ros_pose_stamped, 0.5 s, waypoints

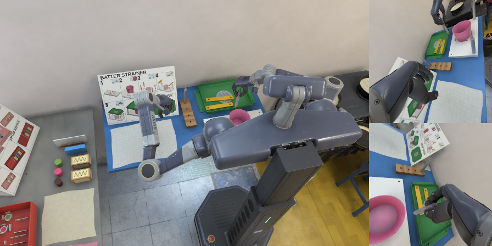R 486 -57 187, 1 0 -100, 64 77 0, 8, tips 16 33 124, 24 55 125, 7 59 126, -10 42 56, -22 42 51. L 393 372 252, 0 0 -100, -65 76 0, 36, tips 15 -21 124, 21 -72 125, 4 -72 125, -12 -73 122, -28 -75 109. Base. Camera -473 493 1442, 55 -14 -83, -22 -98 2
right_pose: {position: {x: 0.4857, y: -0.0569, z: 0.1869}, orientation: {x: 0.338, y: 0.941, z: 0.002, w: 0.002}}
right_gripper: {position: 0.0085}
right_thumb: {thumb_x: 0.0156, thumb_y: 0.0334, thumb_z: 0.1242}
right_index: {index_x: 0.0241, index_y: 0.0545, index_z: 0.1254}
right_middle: {middle_x: 0.0072, middle_y: 0.0592, middle_z: 0.1260}
right_ring: {ring_x: -0.0105, ring_y: 0.0425, ring_z: 0.0560}
right_little: {little_x: -0.0220, little_y: 0.0415, little_z: 0.0514}
left_pose: {position: {x: 0.3932, y: 0.3719, z: 0.2525}, orientation: {x: 0.345, y: -0.938, z: 0.000, w: 0.001}}
left_gripper: {position: 0.0361}
left_thumb: {thumb_x: 0.0151, thumb_y: -0.0210, thumb_z: 0.1243}
left_index: {index_x: 0.0209, index_y: -0.0722, index_z: 0.1255}
left_middle: {middle_x: 0.0042, middle_y: -0.0720, middle_z: 0.1251}
left_ring: {ring_x: -0.0124, ring_y: -0.0730, ring_z: 0.1217}
left_little: {little_x: -0.0275, little_y: -0.0751, little_z: 0.1095}
base: {forward: 0.0000, left: 0.0000, turn_left: 0.000}

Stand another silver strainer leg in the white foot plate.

right_pose: {position: {x: 0.4494, y: -0.1926, z: 0.1788}, orientation: {x: 0.337, y: 0.941, z: 0.000, w: 0.000}}
right_gripper: {position: 0.0000}
right_thumb: {thumb_x: 0.0176, thumb_y: 0.0532, thumb_z: 0.1172}
right_index: {index_x: 0.0219, index_y: 0.0459, index_z: 0.1221}
right_middle: {middle_x: 0.0060, middle_y: 0.0472, middle_z: 0.1207}
right_ring: {ring_x: -0.0107, ring_y: 0.0427, ring_z: 0.0557}
right_little: {little_x: -0.0213, little_y: 0.0407, little_z: 0.0521}
left_pose: {position: {x: 0.3930, y: 0.3714, z: 0.2529}, orientation: {x: 0.345, y: -0.938, z: 0.000, w: 0.001}}
left_gripper: {position: 0.0356}
left_thumb: {thumb_x: 0.0153, thumb_y: -0.0212, thumb_z: 0.1247}
left_index: {index_x: 0.0209, index_y: -0.0725, index_z: 0.1253}
left_middle: {middle_x: 0.0041, middle_y: -0.0719, middle_z: 0.1249}
left_ring: {ring_x: -0.0124, ring_y: -0.0729, ring_z: 0.1217}
left_little: {little_x: -0.0275, little_y: -0.0749, little_z: 0.1095}
base: {forward: -0.0002, left: 0.0002, turn_left: 0.000}
